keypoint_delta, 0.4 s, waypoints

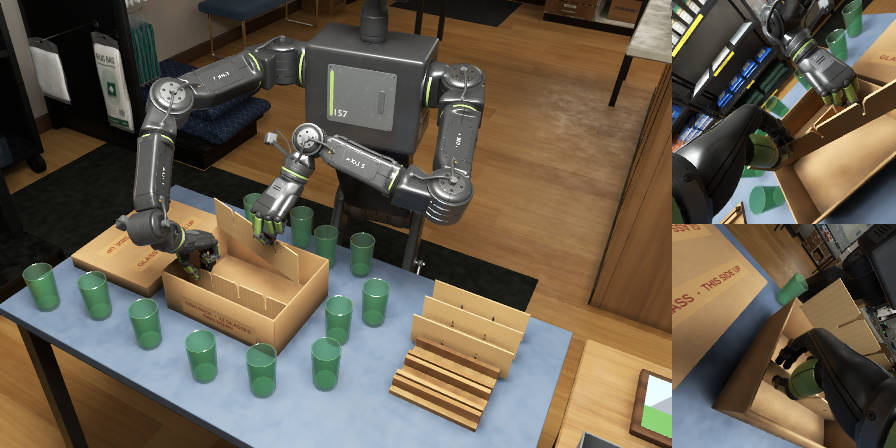R -276 901 1026, 15 99 -2, 48 -5 88, 16, tips 15 31 124, 23 62 125, 6 63 125, -10 40 66, -21 39 60. L -115 782 1003, 0 100 -2, 68 1 73, 0, tips 15 -41 125, 24 -54 125, 6 -55 125, -10 -43 56, -22 -41 51. Base. Camera 981, 2 60 80, 100 -3 0

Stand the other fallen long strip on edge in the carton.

R500500500498501496502500504t500500499i500500500m500500500r500500500l500500500 L500538501500499500500499500t503487496i498508497m500506497r500500500l501500501 B500500500
